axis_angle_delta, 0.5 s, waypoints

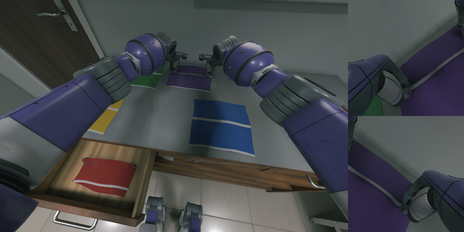R 748 -99 814, 1 0 -100, 100 2 1, 0, tips 16 46 120, 21 59 125, 4 57 123, -12 58 122. L 756 85 814, 1 0 -100, -100 10 -1, 0, tips 16 -46 120, 20 -60 124, 4 -58 123, -13 -58 121. Base. Head 8 56. Camera 176 10 1226, 55 8 -83, 14 -99 0

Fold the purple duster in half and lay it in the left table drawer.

right position: 0.0 0.0 0.1; rotation: -0.29 0.96 0.06 0.2; thumb: 0.2 2.0 -1.0; index: -0.1 -1.8 -0.6; middle: 0.1 -0.5 -0.1; ring: 0.0 -0.3 0.0
left position: -0.1 0.1 0.1; rotation: 0.36 0.92 0.13 0.3; thumb: 0.2 -1.9 -0.9; index: 0.0 1.8 -0.6; middle: 0.1 0.5 -0.1; ring: 0.0 0.2 0.0
base: 0.0 0.0 0.0
head: -0.1 -0.1
